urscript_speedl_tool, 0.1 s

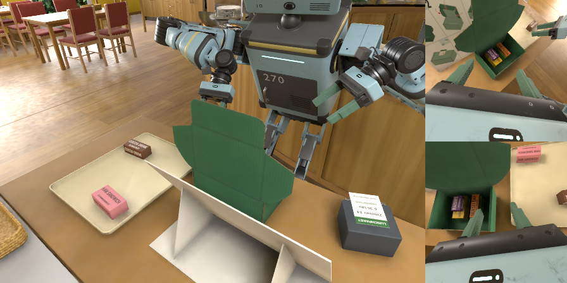R -29 440 820, -32 69 -65, -89 1 45, 58. L 278 330 644, -77 64 -4, -5 0 100, 91. Base. Camera 1419, -2 54 84, 100 3 0

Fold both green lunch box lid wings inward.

speedl(in_tool([0.000, 0.000, 0.000, 0.00, 0.00, 0.00]), a=5) # right
rq_move(120) # right
speedl(in_tool([0.000, 0.000, 0.000, 0.00, 0.00, 0.00]), a=5) # left
rq_move(44) # left
set_base([0.001, 0.031, -0.12])
